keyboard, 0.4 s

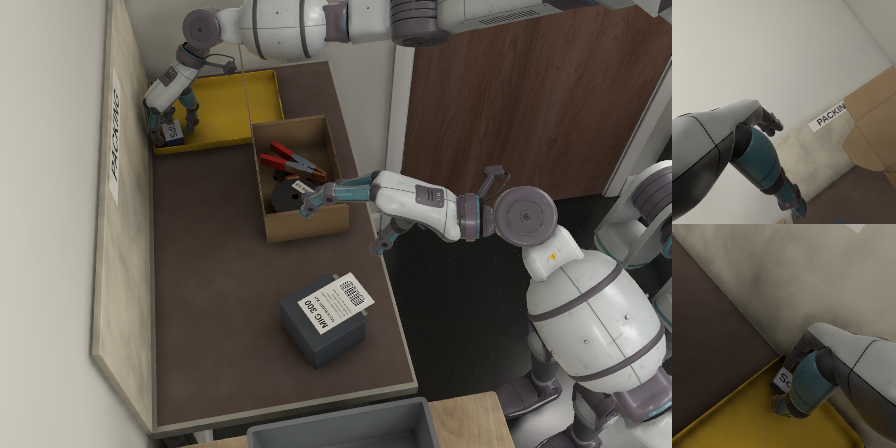R -369 1061 1056, -5 100 -5, -83 -7 -56, 32, tips 22 22 153, 22 94 155, 8 54 93. L 13 779 583, -71 71 6, 70 71 -7, 119, tips 22 14 152, 30 -130 154, 6 -130 154. Base. Camera 1888, 0 80 60, 100 0 0

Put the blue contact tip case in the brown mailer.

R> f1 x25 thumb 0 5 0 index 0 -6 0
